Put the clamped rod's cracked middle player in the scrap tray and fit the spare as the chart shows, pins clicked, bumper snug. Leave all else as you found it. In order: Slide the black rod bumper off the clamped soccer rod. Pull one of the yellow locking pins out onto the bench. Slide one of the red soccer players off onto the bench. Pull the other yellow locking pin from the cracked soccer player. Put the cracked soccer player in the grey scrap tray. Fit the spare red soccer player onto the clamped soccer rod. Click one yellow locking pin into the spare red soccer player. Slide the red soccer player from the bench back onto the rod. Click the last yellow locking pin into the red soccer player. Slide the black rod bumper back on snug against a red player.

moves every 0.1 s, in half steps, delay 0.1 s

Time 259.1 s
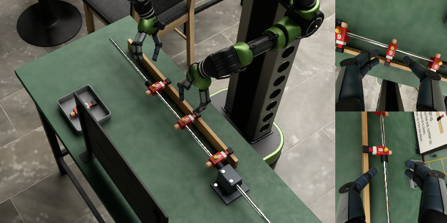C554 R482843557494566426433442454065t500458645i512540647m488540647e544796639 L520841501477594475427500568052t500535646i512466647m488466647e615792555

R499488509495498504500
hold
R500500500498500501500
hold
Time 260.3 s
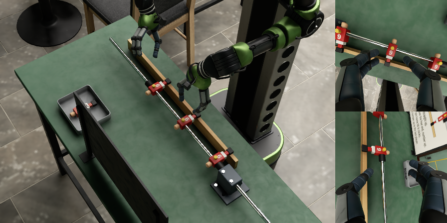C554 R482841559493564423436438455078t500452645i512547647m488547647e547795640 L520841501477594475426500568052t500535646i512466647m488466647e615792555

done
